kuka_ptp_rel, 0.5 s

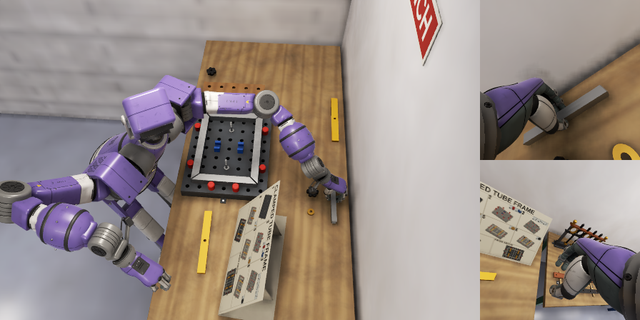R joints 68 134 -30 129 117 -47 16, 350 -379 326, 0 0 -100, 100 0 0, 40, tips 15 19 124, 24 75 126, 7 75 126, -10 41 66. L joints 116 36 -119 65 60 -45 76, 683 293 20, 0 0 -100, -92 -40 0, 18, tips 15 -30 125, 24 -63 126, 6 -63 125, -10 -40 66. Torso joints 403. Base. Camera 788 -617 1529, -29 49 -82, 88 48 -2

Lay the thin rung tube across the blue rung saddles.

R: PTP_REL {A1 0.19, A2 0.07, A3 -0.12, A4 0.07, A5 0.05, A6 -0.02, A7 -0.07}
R: GRIP(40.2)
L: PTP_REL {A1 2.31, A2 2.03, A3 0.48, A4 3.63, A5 0.29, A6 -1.68, A7 -1.24}
L: GRIP(0.4)
L: SET_thumb({thumb_x 2.0, thumb_y -17.9, thumb_z -7.0})
L: SET_index({index_x -1.5, index_y 10.3, index_z -3.7})
L: SET_middle({middle_x -1.0, middle_y 11.0, middle_z -3.9})
L: SET_ring({ring_x 0.0, ring_y -0.1, ring_z -4.8})
